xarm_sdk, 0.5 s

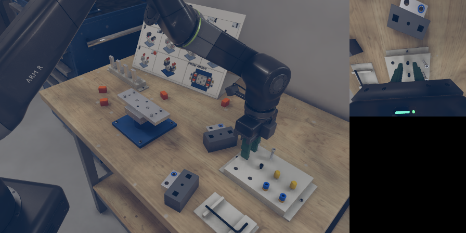R 370 -543 859, 0 0 -100, 79 -61 0, 26. Base. Camera -166 -437 1386, 77 13 -63, 16 -99 -1
arm.set_servo_cartesian([369.5, -543.0, 859.5, -179.9, -0.3, 52.4])
arm.set_gripper_position(205)
base.move(0.0, 0.0, 0.0)

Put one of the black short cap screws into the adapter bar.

arm.set_servo_cartesian([371.3, -542.5, 857.0, -179.9, -0.2, 52.3])
